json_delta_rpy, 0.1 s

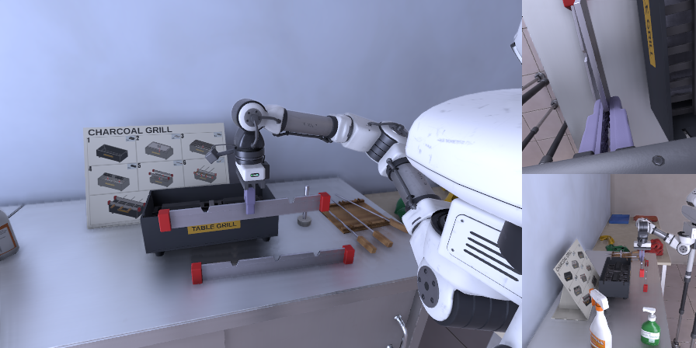R 603 226 169, -1 0 -100, 99 -13 -1, 5. Base. Camera 62 412 479, 87 -34 -36, -36 -93 1

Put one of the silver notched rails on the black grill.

{"arm": {"position": {"x": 18.2, "y": 11.8, "z": 4.8}, "grip": 0.00}}
